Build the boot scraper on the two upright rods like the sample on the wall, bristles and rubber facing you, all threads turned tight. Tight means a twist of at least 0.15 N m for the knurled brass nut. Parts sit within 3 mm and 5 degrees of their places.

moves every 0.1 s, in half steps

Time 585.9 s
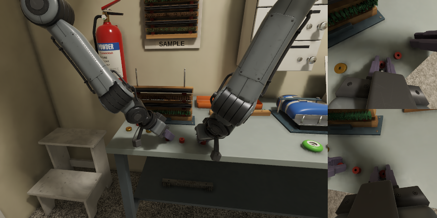C524 R534593391492574566599500513021e567471347 L503593396553574540560500420020e423480380

hold
L499500498500500500490
hold
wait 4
R501480502 L499478503
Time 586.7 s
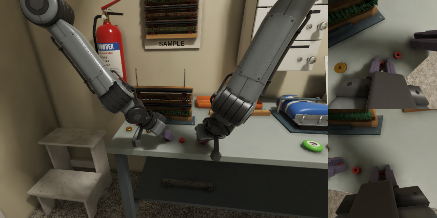C524 R534593391492574566599500513021e567471347 L503593396553574540560500420020e423480379

R499458505 L495454508500498500500
R494436520 L482434525500494500500
R490418541e570468500 L469420545502490499500
R486410558e568468508 L458410561502486499500e410484513
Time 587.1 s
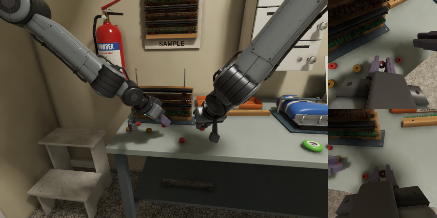C524 R533577397492575566599500512021e579465345 L498577403551575543565500424020e407478380

R484406566e557472510 L455406568502482499500e415482514
R482404567500502500500 L453406569502482499500
R484404566 L453406569502480499500
R480402564501500502500 L455404568503478501500
